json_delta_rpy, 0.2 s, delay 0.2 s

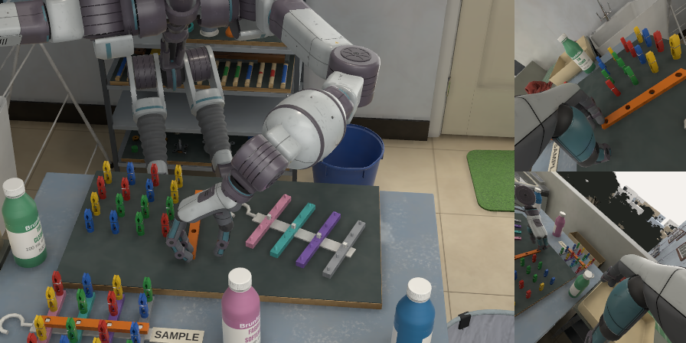R 550 -480 363, 0 0 -100, 100 0 0, 119, tips 21 -14 152, 30 130 154, 6 130 155. L 860 -99 49, 9 -3 -100, 25 97 -1, 40, tips 21 -27 154, 30 -88 154, 6 -88 155. Camera 2087 -288 1240, -76 19 -63, 25 97 -1

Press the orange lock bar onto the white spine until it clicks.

{"right": {"position": {"x": -0.1, "y": -0.1, "z": 0.0}}, "left": {"position": {"x": -0.5, "y": -0.2, "z": 12.2}}}
